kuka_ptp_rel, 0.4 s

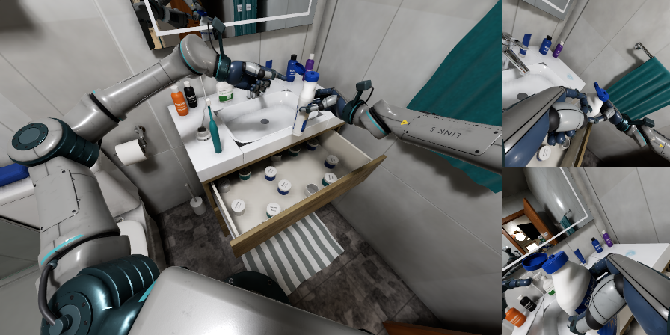R joints 133 36 40 94 68 -10 -44, 664 -17 1027, 11 93 -34, 99 -12 1, 73, tips 14 2 123, 20 90 123, 4 89 123, -13 88 119, -28 85 105. L joints 113 57 81 88 134 56 -152, 587 82 1098, -27 -92 -28, -94 19 26, 0, tips 33 -78 95, 29 -110 116, 5 -29 74, -8 -26 68, -19 -28 64. Torso joints 674. Camera 123 21 1323, 60 17 -79, 27 -96 0

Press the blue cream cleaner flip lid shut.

R: PTP_REL {A1 3.12, A2 -0.78, A3 -5.00, A4 0.24, A5 -3.44, A6 -8.28, A7 8.09}
R: GRIP(58.3)
L: PTP_REL {A1 -0.32, A2 -0.23, A3 0.12, A4 -0.40, A5 0.29, A6 0.24, A7 -0.52}
